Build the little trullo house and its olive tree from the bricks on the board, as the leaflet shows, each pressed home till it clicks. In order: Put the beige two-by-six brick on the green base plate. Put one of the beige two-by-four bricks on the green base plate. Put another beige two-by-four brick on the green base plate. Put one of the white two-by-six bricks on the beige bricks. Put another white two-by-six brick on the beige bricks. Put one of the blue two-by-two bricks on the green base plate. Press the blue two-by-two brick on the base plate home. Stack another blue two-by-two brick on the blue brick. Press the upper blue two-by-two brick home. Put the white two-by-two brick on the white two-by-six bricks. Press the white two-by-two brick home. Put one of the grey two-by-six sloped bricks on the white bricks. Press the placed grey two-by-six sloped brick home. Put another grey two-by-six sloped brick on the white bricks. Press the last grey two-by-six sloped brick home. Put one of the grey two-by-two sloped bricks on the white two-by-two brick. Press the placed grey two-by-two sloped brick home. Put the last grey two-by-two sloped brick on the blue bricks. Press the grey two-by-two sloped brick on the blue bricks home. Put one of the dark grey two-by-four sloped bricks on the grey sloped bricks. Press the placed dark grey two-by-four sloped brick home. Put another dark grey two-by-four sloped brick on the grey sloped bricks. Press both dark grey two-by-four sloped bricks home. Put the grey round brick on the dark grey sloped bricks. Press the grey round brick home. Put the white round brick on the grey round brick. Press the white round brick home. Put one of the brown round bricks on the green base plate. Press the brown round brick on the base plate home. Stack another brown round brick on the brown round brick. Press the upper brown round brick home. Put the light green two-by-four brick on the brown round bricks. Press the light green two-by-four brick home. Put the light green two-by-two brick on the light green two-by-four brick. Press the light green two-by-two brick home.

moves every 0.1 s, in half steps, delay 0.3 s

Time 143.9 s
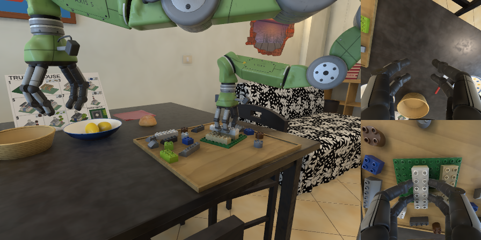C515 R545564451500600500435500424024t518480645i518520645m482520645r482479645e607507407 L430523365500600501445500416044t518530647i518470646m482470646r482530646e504474350

R503500500t500499500i500501500m500501500r500499500 L530512546500528500500
R504500499t500499500i500501500m500501500r500499500 L538516559500536500500
R504498499t500499499i500501499m500501499r500499499 L543516571500542500500
R504488499t500495500i500506500m500506500r500494500 L546518576500546500500
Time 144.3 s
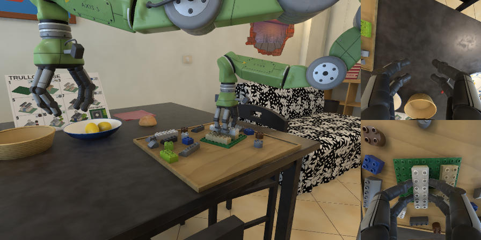C515 R545563451500600500435500424029t518477645i518522646m482522646r482477646e607508407 L433525371500600500434500425044t518530647i518470646m482470646r482530646e507476351

R503474500t500492501i500508500m500508500r500493500 L548516577500548500500
R507458505t500494502i500507501m500507501r500494501 L549514576500550500500
R514446511m500504501 L548514577500550500500
R528442528 L549514579503548500500
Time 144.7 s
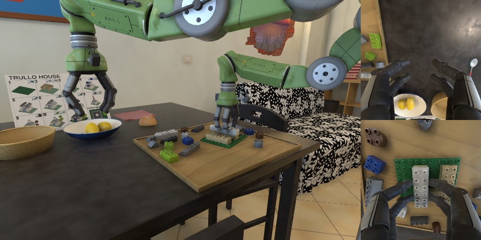C515 R545562452500600500435500424035t518474645i518525646m482525645r482474646e607508407 L441529385500600500416500446044t518530647i518470646m482470646r482530646e511477354

R542448545 L549514579503548500500
R552458563 L549514579502548499500
R558470574 L548514577500548500500
R557478580 L548514577501548502500
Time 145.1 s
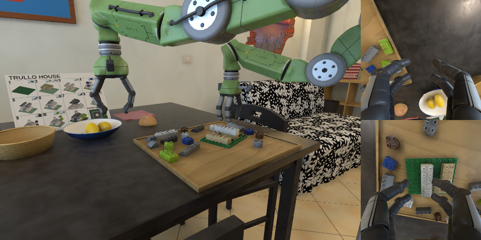C515 R549551456500600500435500424045t518470647i518530647m482530646r482470646e607505408 L451532402500600500402500479044t518530647i518470646m482470646r482530646e514478358

R557482582 L548516577502550499500
R560486580 L546514579502548499500
R568488576 L548516577503548500500e502494537
R580488572 L548518577503548500500
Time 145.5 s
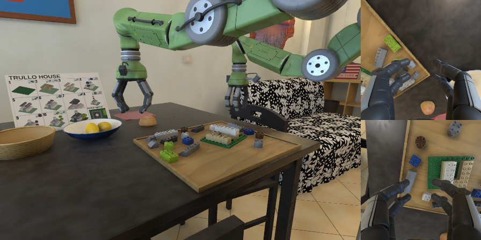C515 R560545471500600499435499424045t518470647i518531647m482531646r482470646e608502413 L461535418500600499401500515044t518530647i518470646m482470646r482530646e516479364

R589486567 L546520576501548502500
R588486557 L545526574501548502500
R582486547 L545530574503546500500
R566486536 L541536570502544499500
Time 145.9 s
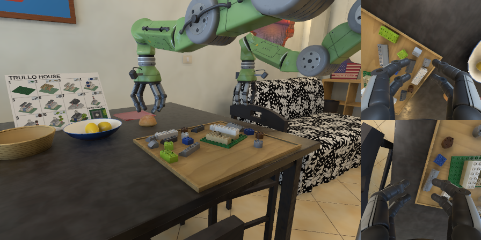C515 R578542489500600499435499424045t518470647i518531647m482531646r482470646e610498422 L472540437500600499415500553044t518530647i518470646m482470646r482530646e517478374

R551488528 L537540561502540499500
R534490519 L528546547503530500500
R522492511 L518548532503520500500
L510542515503512500500
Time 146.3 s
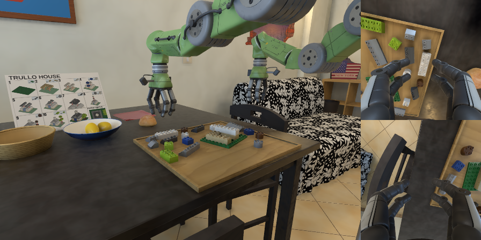C515 R591540497500600500435500424045t518470647i518531647m482531646r482470646e612497425 L480546450500600499434501575044t518530647i518470646m482470646r482530646e517478382

L504532505
R500498497 L500524500
L499516498
L499508496
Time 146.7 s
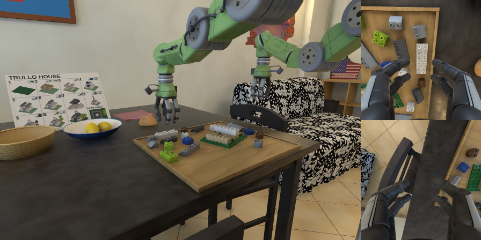C515 R595539500500600500435500424045t518470647i518531647m482531646r482470646e614495427 L484556457500600499445501584044t518530647i518470646m482470646r482530646e517480388

R500500497 L500506497
hold
L500502497
hold
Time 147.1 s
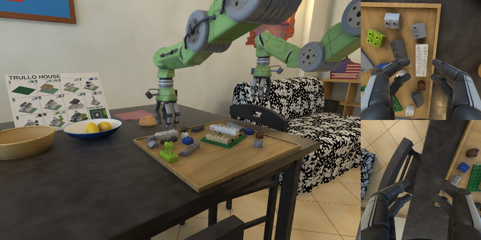C515 R595539500500600500435500424045t518470647i518531647m482531646r482470646e614495427 L484559457500600500445500583044t518530647i518470646m482470646r482530646e517481388

hold
hold
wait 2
R497498497 L497498497
hold
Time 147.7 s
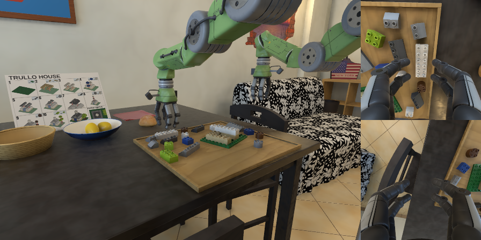C515 R595539500500600500435500424045t518470647i518531647m482531646r482470646e614495427 L484560457500600500445500583044t518530647i518470646m482470646r482530646e517482388

hold
hold
L499510498
L499522498
L499528498
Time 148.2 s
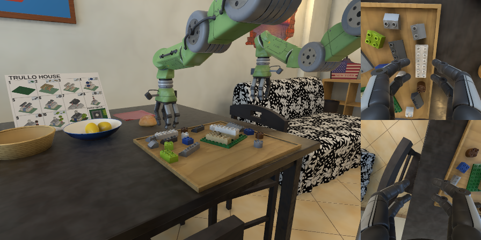C515 R595539499500600500435500424045t518470647i518531647m482531646r482470646e613495427 L483560457500600500445500583044t518530647i518470646m482470646r482530646e517481388

L499528498
L499524498
L500522497
L500516497
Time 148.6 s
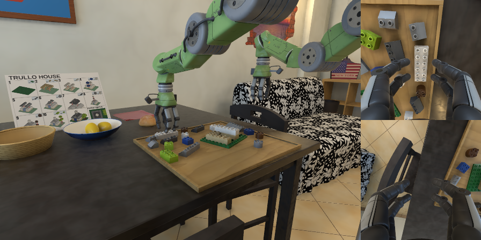C515 R595539499500600500435500424045t518470647i518531647m482531646r482470646e613495427 L483565457500600500445500583044t518530647i518470646m482470646r482530646e516482389

L500510497
hold
L500502497
hold
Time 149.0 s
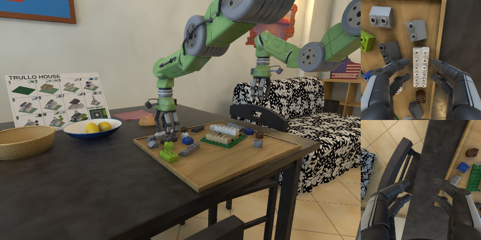C515 R595539499500600500435500424045t518470647i518531647m482531646r482470646e613495427 L483569457500600500445500583044t518530647i518470646m482470646r482530646e516484390

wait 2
Lt500494500i500505500m500505500r500495500
Lt500489500i500511500m500511500r500489500
Lt500488500i500512500m500512500r500488500
Lt500495500i500508500m500508500r500492500
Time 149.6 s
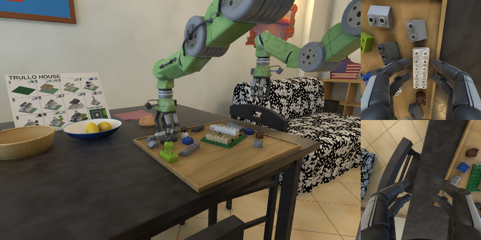C515 R595539499500600500435500424045t518470647i518531647m482531646r482470646e613495427 L483570457500600500445500583044t518530647i518470646m482470646r482530646e516484390

Lt500490496i500514495m500513495r500487495
Lt500477489i500533484m500532484r500469484
Lt500465480i500546470m500546470r500455470
Lt500466480i500546469r500455470
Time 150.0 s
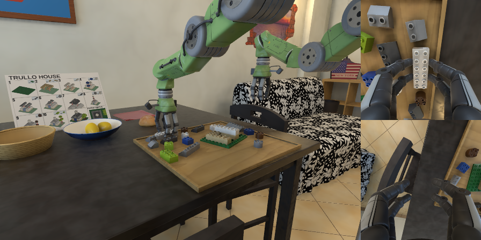C515 R595539499500600500435500424045t518470647i518531647m482531646r482470646e613495427 L483570457500600500445500583028t518521647i518478647m482478647r482522647e516484390

Lt500467481i500546470m500545471r500456472
hold
hold
hold
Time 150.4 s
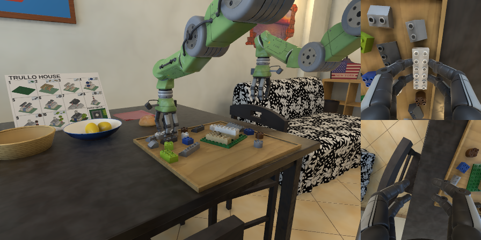C515 R595539499500600500435500424045t518470647i518531647m482531646r482470646e613495427 L483570457500600500445500583024t518519646i518479646m482479646r482520645e516484390

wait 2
L500492497
L500482497
L506466495500504500500
L515452493500510500500
L530446489500522500500
L547446482500536500500
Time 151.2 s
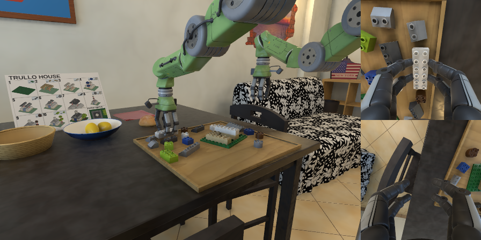C515 R595539499500600500435500424045t518470647i518531647m482531646r482470646e613495427 L483567457500600500445500583024t518519645i518479646m482479646r482520645e516484390

L563454476500546500500
L571464476499550498500
L572472475499552498500
L572478475499552498500
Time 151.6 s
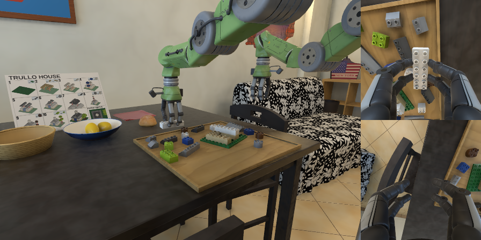C515 R595539499500600500435500424045t518470647i518531647m482531646r482470646e614495427 L490556454499600501462499593024t518519645i518479646m482479646r482520645e520483384

L574486473497554500500
L574490473497554500500
L575494475499554498500
L575500475499554498500
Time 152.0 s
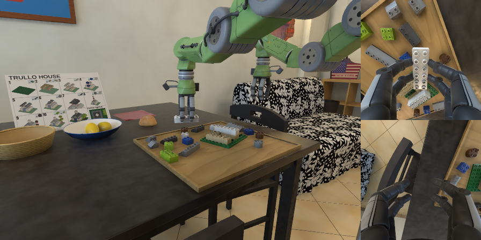C515 R595539499500600500435500424045t518470647i518531647m482531646r482470646e613495427 L506551449500600501498499600024t518519645i518479646m482479646r482520645e528483376

L572504475500552500500
L565510475500548500500
R500498497 L558516479500542497500
L547524482499534498500
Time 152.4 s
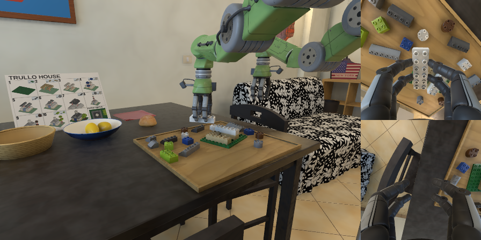C515 R595539499500600500435500424045t518470647i518531647m482531646r482470646e613495427 L523550443499600500542500591024t518519645i518479646m482479646r482520645e535483367

L534526488499524498500
L519528492499514498500t500468482i500546469r500457474
L509524495502506499500
L502518496
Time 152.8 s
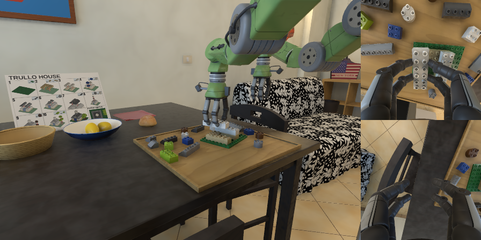C515 R595539499500600500435500424045t518470647i518531647m482531646r482470646e613495427 L533554440499600500562500578024t518519645i518479646m482479646r482520645e538484363

L499512496
L500508497
L502504499
L500504497
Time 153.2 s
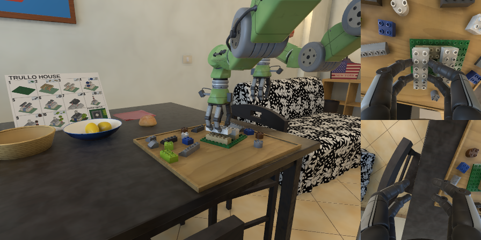C515 R595539499500600500435500424045t518470647i518531647m482531646r482470646e613495427 L534559439500600500565500576024t519519646i518479646m482479646r482520645e538486363

L499502498
hold
hold
hold
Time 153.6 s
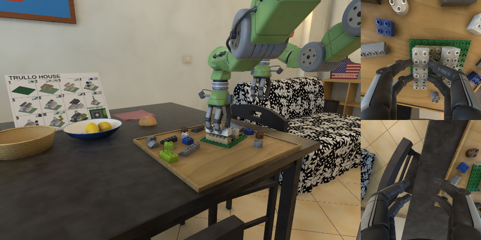C515 R595539499500600500435500424045t518470647i518531647m482531646r482470646e613495427 L534560439500600500565500576024t519519646i518479646m482479646r482520645e538486363

L502506499500502503500
L502510499498504504500
L502508499
L502504499
L500504497
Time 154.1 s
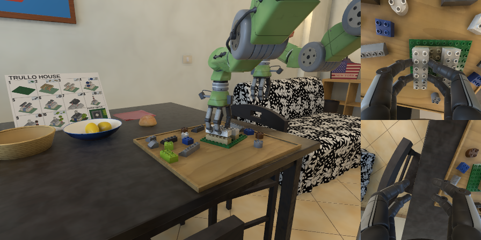C515 R595539499500600500435500424045t518470647i518531647m482531646r482470646e613495427 L534562439499600500566501575024t519519646i518479646m482479646r482520645e538487363

L500506497
L500506497
L500508497
L500516497
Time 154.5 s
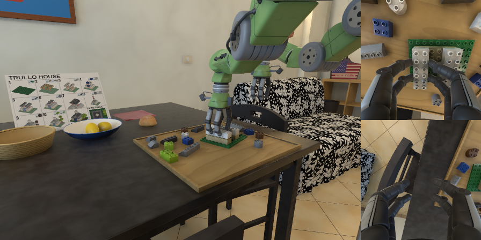C515 R595539499500600500435500424045t518470647i518531647m482531646r482470646e613495427 L535563440498600499567502575024t519519645i518479646m482479646r482520645e538487364

L500526497
L499536496i500546471r500456472
L499542496
L499540496
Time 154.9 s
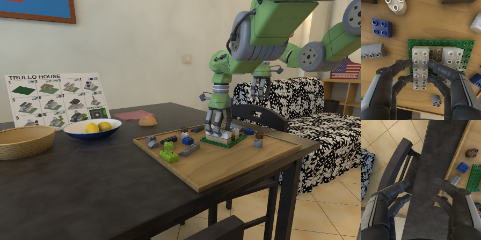C515 R595539499500600500435500424045t518470647i518531647m482531646r482470646e613495427 L535563440498600500566501575024t519519645i518479645m482479645r482520645e538487364

L498536494
L498528494
L498518494r500458474
L498512494
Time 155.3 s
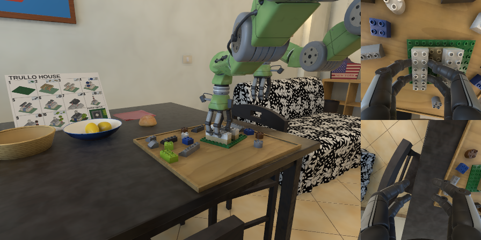C515 R595538498500600500435500424045t518470647i518531647m482531646r482470646e613495427 L535564440498600501567501575024t518518644i518478645m482478645r482518644e538488364

L499510496
L499510496
hold
hold
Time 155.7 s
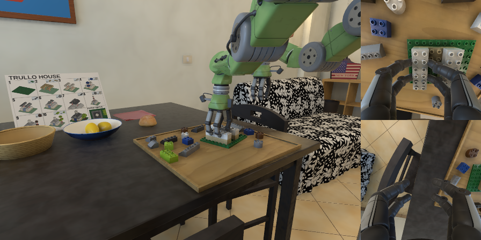C515 R595539499500600500435500424045t518470647i518531647m482531646r482470646e613496427 L535564440498600500567501575024t518518645i518478645m482478645r482519644e538488364

hold
Rt500480500i500519500m500501500r500499500
Rt500478501i500521500
Rt500477500i500521500
Rt500477497i500521497
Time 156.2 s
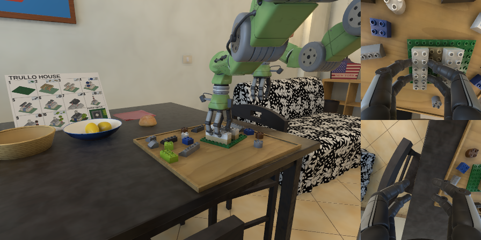C515 R595539499500600500435500424045t518470647i518531647m482531646r482470646e613495427 L535564440498600500567501575024t518518645i518478645m482478645r482519644e538488364

Rt500475494i500521496
Rt500479494i500521495
Rt500485495i500519494
Rt500490497i500515495
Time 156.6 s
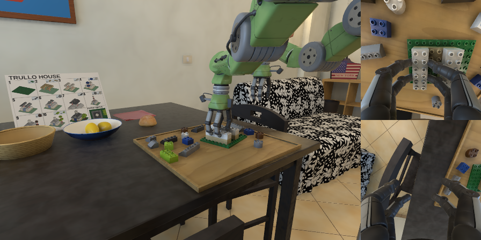C515 R595539499500600500435500424094t518443647i518553647m482531646r482469646e613495427 L535564440498600500567501575024t518518645i518478645m482478645r482519644e538488364

Rt500492498i500511496
Rt500493498i500508497
Rt500493497i500507498
Rt500493497i500506498
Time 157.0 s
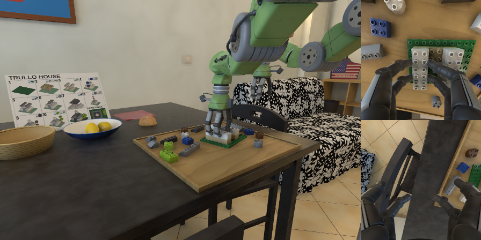C515 R595539499500600500435500424126t518419640i518579640m482531646r482469646e613495427 L535564440498600500567501575024t518518645i518478645m482478645r482519644e538488364

Rt500493497i500506498 Lt500476488i500537481m500537482r500466482
R497500497500494500500t500494497i500506498 L499506496t500491497i500514496m500514496r500487496
R494502492500486500500t500494496i500506497 L499502496t500501500i500500501m500500501r500500501
R491504486499474498500t500493495i500506497 L499502496t500501500i500499500m500499500r500501500
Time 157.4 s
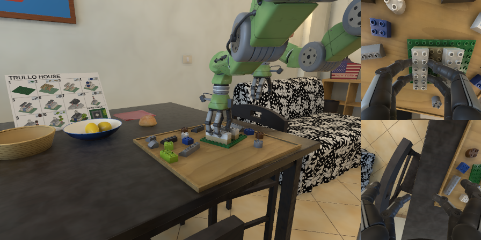C515 R595539499500600500435500424126t518411637i518587637m482531646r482469646e613495427 L535564440498600500567501575024t518518645i518478645m482478645r482519644e538488364

R488506482499464498500i500506496 L499500496t500501500i500499500m500499500r500501500
R484508477497454497500t500496497i500505497 Lt500501499i500498499m500499499r500501499
R478508477499446496500i500505497 L499498496t500506500i500495500m500495500r500505500
R474508475499442496500i500504497 L499488496t500508501i500494501m500493501r500508501
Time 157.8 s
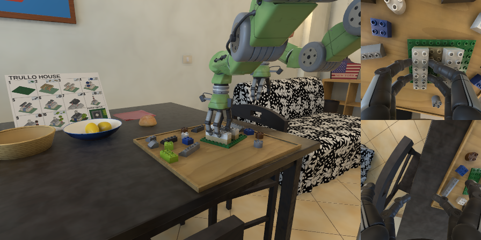C515 R594539498501600500443500418126t518403633i518594635m482531646r482469646e613495426 L535564440498600500566502575029t518521645i518476646m482477646r482521645e538488364

R467506475499440496500i500504497 L499474496t500508502
R461508478499440496500t500501500i500503497 L493458495500496500500m500497500
R455506480500440497500 L482448491500492500500m500499500r500502501
R452506480502440496500 L462446482500482500500
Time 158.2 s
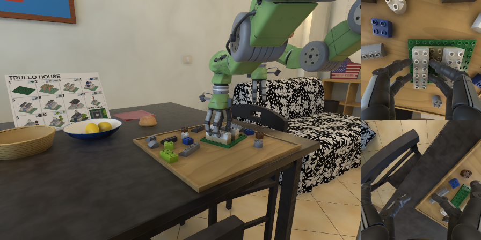C515 R590541494504600499478500402126t518399630i518600631m482531646r482469646e612495423 L534563440498600499567502575038t518526645i518472646m482473646r482525645e538487364

R451506481502440496500t500501501i500501500 L440450474500470500500e490494482
R451506481502440496500t500501501 L424460467500462500500e488508482
R455504480502442496500 L414472464500458500500e486508486
R461504478503442497500 L410480465497458500500
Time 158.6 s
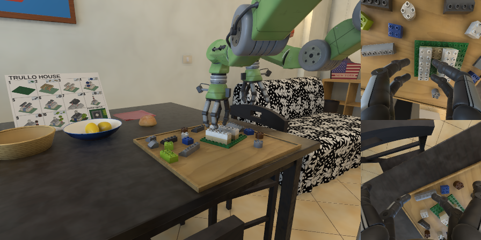C515 R581543490507600502522500402126t518400630i518602628m482531646r482469646e610495421 L530553438498600500562501579045t518530647i518470647m482470646r482530646e538484361

R468506477503440497500 L409484468497456500500
R478508474503440497500 L410486475498456501500
R484506471503440497500t500499499 L412488481501456502500
R493508467504440499500 L412490484500456500500
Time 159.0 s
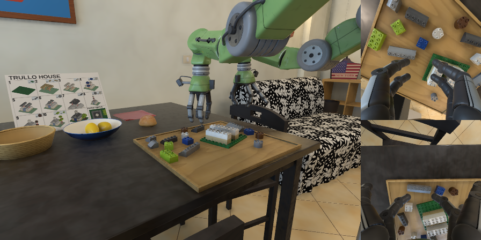C515 R570544486508599507566500425126t518401631i518604628m482531646r482469646e607495417 L511546430500600499533501594045t518530647i518470647m482469646r482530647e534485357

R502510465504440499500 L411492483500456500500
R511512463504442499500t500501500 L410490475498456501500
R515516462504442499500 L412490466500456503500
R517518460503444500500 L412490453500456503500
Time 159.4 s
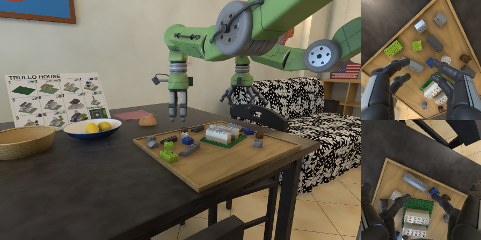C515 R567546480506599513592500461126t518401630i518604628m482531646r482469646e611496410 L492544427501600500501500600045t518530647i518470647m482469646r482530647e528484360

R516520463503446500500 L413488444501458502500
R512526470503454500500 L422488442501462502500
R507530476503464500500 L433488446498468501500
R504532486503476500500 L445488458498474501500
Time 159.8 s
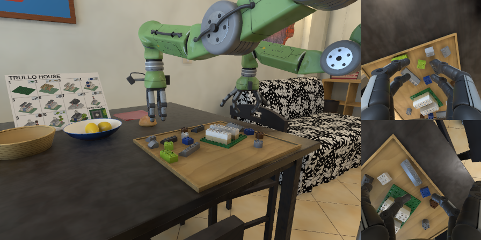C515 R570549473501599517600500497126t518402631i518604628m482531646r482469646e617498402 L475542421500600500473501596045t518530647i518470647m482469646r482530647e524484361

R504532492501488502500 L456490469498480501500
R502526496 L472492479501486502500
R502516499 L484494487501490502500
R502508499500500500500
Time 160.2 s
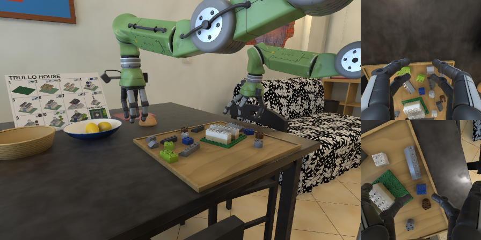C515 R571556468495598519597500526126t518402631i518604628m482531646r482469646e622499396 L459540409501600500449500586045t518530647i518470647m482469646r482530647e517483360

R503506497 L499498498
hold
R503502500 L502498499
hold
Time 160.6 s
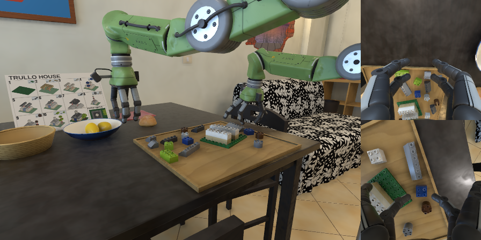C515 R571559468495598518596500526126t518402631i518604628m482531646r482469646e622500396 L455539407500600501443500582045t518530647i518470647m482469646r482530647e516483360

hold
hold
hold
hold
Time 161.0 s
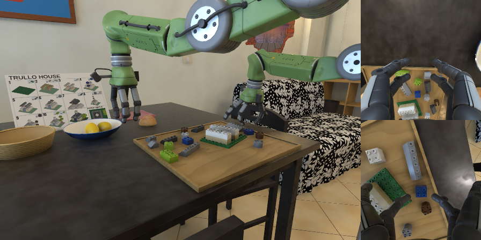C515 R571560468495598518596500526126t518402631i518604628m482531646r482469646e622500396 L455539407500600500444500583045t518530647i518470647m482469646r482530647e516483360

L503500500
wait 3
R503508497
R503518497 L502498499
R503526497
R502528499
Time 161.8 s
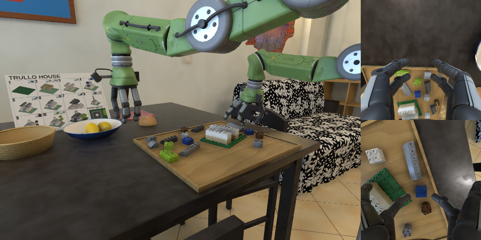C515 R571561468495598518596500526126t518402631i518604628m482531646r482469646e622500396 L455539407500600500444500583045t518530647i518470647m482469646r482530647e516483360

R502526499
R502522499
R502514499
R502510499
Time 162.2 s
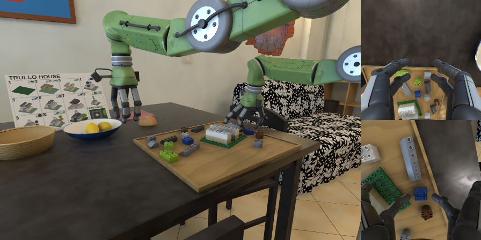C515 R571566468495598518597500526126t518402631i518604628m482531646r482469646e622502396 L455539407500600500444500583045t518530647i518470647m482469646r482530647e516483360

R502506499
hold
hold
Rt500502503m500492500r500510500
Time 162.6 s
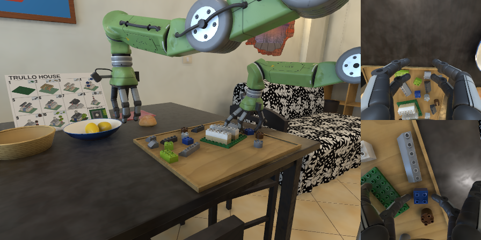C515 R571569467495598518597500526126t518402631i518604628m482531646r482469646e622502396 L455539407500600500444500583045t518530647i518470647m482469646r482530647e516483360

Rt500500501m500490500
R502500499
Rt500499499
Rt500499499m500497500
Rt500499499m500496500r500503500
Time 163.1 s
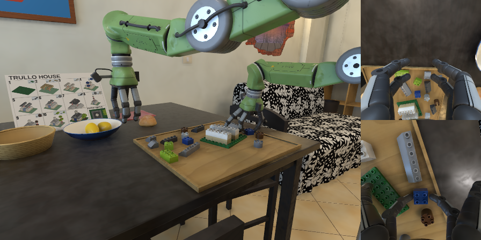C515 R571569468495598518596500526126t518402632i518604628m482524646r482477647e622502396 L455539407500600500444500583045t518530647i518470647m482469646r482530647e516483360

Rt500499499m500494500r500504500
Rm500493500r500505500
Rm500492499r500506499
Rt500501500m500491498r500507498
Rm500491497
hold
R502498499
R502488499
R499476498
R495460494500506500500
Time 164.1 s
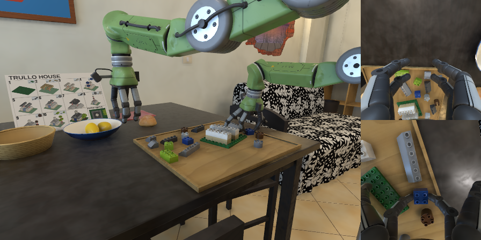C515 R571569468495598518596500526126t518402631i518604628m482521647r482478647e622502396 L455539407500600500444500583045t518530647i518470647m482469646r482530647e516483360

R489448486500516500500
R476442473500530500500
R465444464499542498500
R459454456499550498500
